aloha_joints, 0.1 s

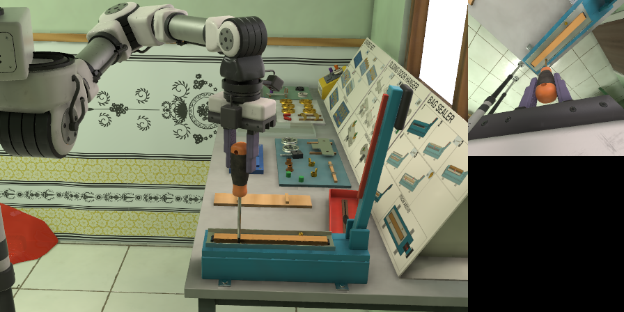R joints -66 106 73 131 67 92 -111, 577 -21 1053, 0 0 -100, 68 -74 0, 31. Torso joints 663. Base. Camera 311 -921 1423, 25 90 -36, 96 -27 1
[-1.148, 1.846, 1.277, 2.289, 1.176, 1.602, -1.931, 0.29, 0.663, 0.000, 0.000, 0.000]

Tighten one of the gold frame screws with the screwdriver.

[-1.122, 1.779, 1.256, 2.283, 1.199, 1.669, -1.405, 0.20, 0.662, 0.000, 0.000, 0.000]
